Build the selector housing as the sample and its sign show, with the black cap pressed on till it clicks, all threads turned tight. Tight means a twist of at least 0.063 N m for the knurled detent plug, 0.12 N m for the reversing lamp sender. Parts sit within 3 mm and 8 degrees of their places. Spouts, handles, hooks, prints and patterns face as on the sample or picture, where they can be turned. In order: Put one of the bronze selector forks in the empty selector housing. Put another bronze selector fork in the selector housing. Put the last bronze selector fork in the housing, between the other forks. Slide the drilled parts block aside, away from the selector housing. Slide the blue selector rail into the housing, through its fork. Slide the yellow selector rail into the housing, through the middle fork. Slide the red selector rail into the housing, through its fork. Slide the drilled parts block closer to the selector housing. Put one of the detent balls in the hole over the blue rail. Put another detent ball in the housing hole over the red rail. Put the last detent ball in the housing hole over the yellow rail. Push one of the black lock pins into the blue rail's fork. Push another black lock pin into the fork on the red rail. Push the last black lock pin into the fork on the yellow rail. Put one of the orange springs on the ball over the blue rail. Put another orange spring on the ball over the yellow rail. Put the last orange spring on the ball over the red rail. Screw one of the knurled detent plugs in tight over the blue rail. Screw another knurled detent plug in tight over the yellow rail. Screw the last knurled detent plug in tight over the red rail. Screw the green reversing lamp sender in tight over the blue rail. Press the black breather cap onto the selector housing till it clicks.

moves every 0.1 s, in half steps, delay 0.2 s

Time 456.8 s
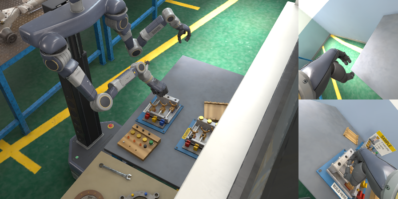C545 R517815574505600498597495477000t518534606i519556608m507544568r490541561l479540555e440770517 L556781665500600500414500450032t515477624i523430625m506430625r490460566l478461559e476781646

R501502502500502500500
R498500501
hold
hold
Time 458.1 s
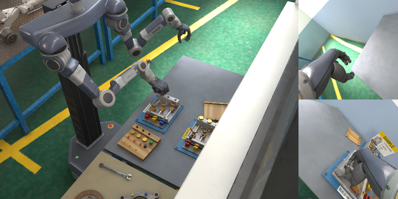C545 R518817578505600498597495477001t518534606i519556608m507544568r490541561l479540555e442769521 L556781665500600500414500450032t515477624i523430625m506430625r490460566l478461559e476781646

R498508501
R498506501t500501499i500498499
R498504501i500499500
R498502501t500499500i500501500
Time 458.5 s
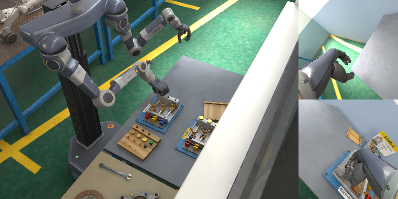C545 R518819578505600498597495477001t518534606i519556608m507544568r490541561l479540555e442769521 L556781665500600500414500450032t515477624i523430625m506430625r490460566l478461559e476781646

Rt500497500i500502500
Rt500496500i500503499
Rt500495500i499504499
Ri499507500m500500503r500500502l500500502
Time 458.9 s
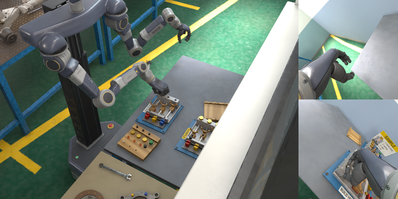C545 R518819578505600498597495477004t518532606i518557608m507544568r490541561l479540555e442769521 L556781665500600500414500450032t515477624i523430625m506430625r490460566l478461559e476781646

Rt500499500m500500505r500499503
Rr500499504
Rm499500503r500500502l500500502
R497496499r500500502
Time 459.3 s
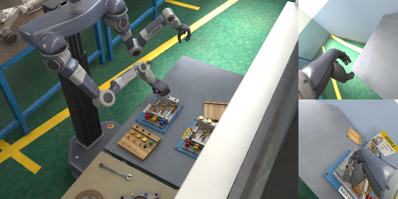C545 R518819578505600498597495477011t518528606i518564608m507544571r490540563l478540557e442769521 L556781665500600500414500450032t515477624i523430625m506430625r490460566l478461559e476781646

R494488496m500500502
R489480489500498500500t500499500i500501499m500500501r500500501l500499501
R475478469500494500500
R462482446500490500500i500501500l501499501e456518446
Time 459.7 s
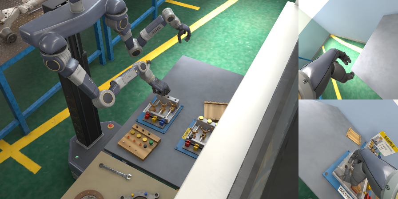C545 R517817577505600498597495477011t518529606i518565608m506543574r490540565l478540558e441770520 L556781665500600500414500450032t515477624i523430625m506430625r490460566l478461559e476781646

R451488427500488500500e435524435
R443494417500488500500e414528436
R440498414500488500500e402528445
R440500414500488500500e398522451
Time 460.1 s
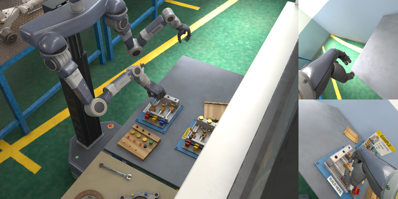C545 R508814562505600499599495485012t518528606i518566608m506543574r490540566l479539559e427775507 L556781665500600500414500450032t515477624i523430625m506430625r490460566l478461559e476781646

R442502413500488500500e398514455
R442502413500488500500e400502456
R441500411498488501500e406486450
R442500409498488501500e413468439
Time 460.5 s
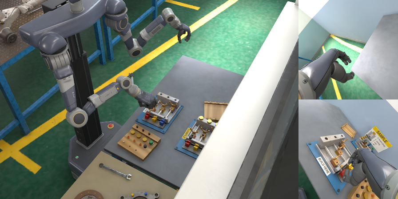C545 R497815546506600500600494494012t518528606i518566608m506543574r490540566l479539559e410778500 L556781665500600500414500450032t515477624i523430625m506430625r490460566l478461559e476781646

R442502409501486502500
R440504409501486502500
R438504410501488502500
R439506412501488502500
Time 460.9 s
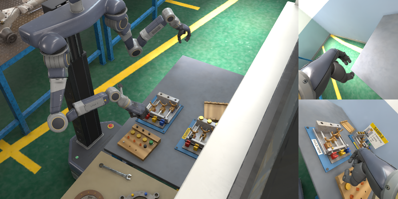C545 R484815527506600500600494505012t518528606i518566608m506543574r490540566l479539559e390772487 L556781665500600500414500450032t515477624i523430625m506430625r490460566l478461559e476781646

R442510413500488500500e439408446
R443516417500488500500e454402451
R452528430501490502500e473416461
R465536447500492500500e494440472
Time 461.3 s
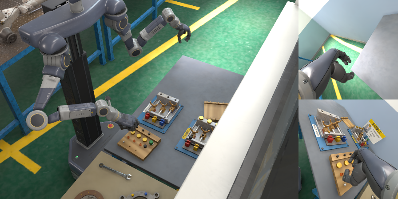C545 R471817508506600501599494514012t518528606i518566608m506543574r490540566l479539559e373755475 L556781665500600500414500450032t515477624i523430625m506430625r490460566l478461559e476781646

R479534467e503468484
R489526487
R495514498
R498506501
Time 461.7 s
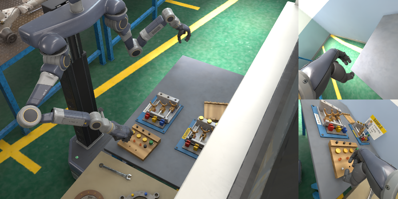C545 R465824498506600501598494519012t518528606i518566608m506543574r490540566l479539559e370741469 L556781665500600500414500450032t515477624i523430625m506430625r490460566l478461559e476781646

hold
hold
hold
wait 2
R499500503
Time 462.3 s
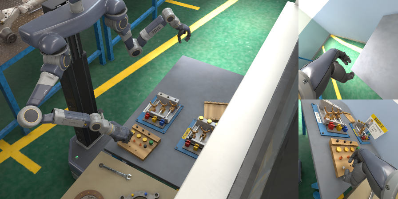C545 R465826498506600501598494519012t518528606i518566608m506543574r490540566l479539559e370742469 L556781665500600500414500450032t515477624i523430625m506430625r490460566l478461559e476781646

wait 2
R498498501
hold
R498500501
R498508501
R498516501
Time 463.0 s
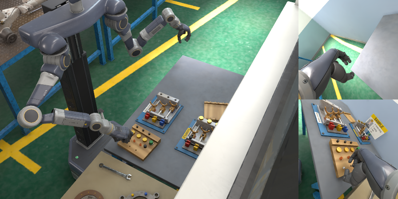C545 R465826499506600501598494519012t518528606i518566608m506543574r490540566l479539559e370742469 L556781665500600500414500450032t515477624i523430625m506430625r490460566l478461559e476781646

R499522503
R499526503
R496522501
R496516501
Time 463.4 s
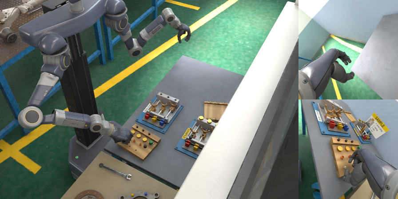C545 R465829499506600501598494518012t518528606i518566608m506543574r490540566l479539559e371744470 L556781665500600500414500450032t515477624i523430625m506430625r490460566l478461559e476781646

R498508501498500501500
R500502500
hold
Rt500504500i500496500
